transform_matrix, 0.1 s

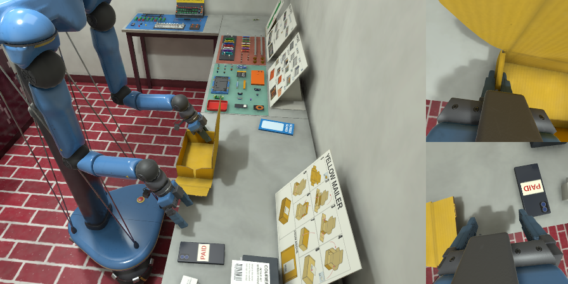R 485 -326 856, 54 -11 -83, -1 -99 13, 94. L 512 118 836, 54 -1 -84, -1 -100 0, 13. Base. Camera 656 -957 1773, -8 74 -66, 99 11 0
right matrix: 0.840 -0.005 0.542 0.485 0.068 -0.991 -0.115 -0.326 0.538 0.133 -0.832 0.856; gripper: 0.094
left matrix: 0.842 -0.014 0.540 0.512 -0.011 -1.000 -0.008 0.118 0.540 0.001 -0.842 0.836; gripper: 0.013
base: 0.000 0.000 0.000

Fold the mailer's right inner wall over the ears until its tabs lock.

right matrix: 0.840 -0.011 0.542 0.504 0.038 -0.996 -0.079 -0.307 0.541 0.087 -0.837 0.852
left matrix: 0.841 -0.013 0.540 0.512 -0.011 -1.000 -0.006 0.118 0.540 -0.001 -0.842 0.835; gripper: 0.000
